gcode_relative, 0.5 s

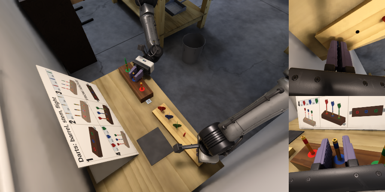R 519 122 69, 92 40 0, 40 -92 0, 24. L 470 563 50, 0 1 -100, -61 -79 -1, 5. Camera 687 592 702, -21 -47 -86, -86 50 -6

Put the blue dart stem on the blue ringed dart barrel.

T2 G91 G1 X3.7 Y-34.5 Z52.4 A0.1 B-0.1 C14.4 S0.4
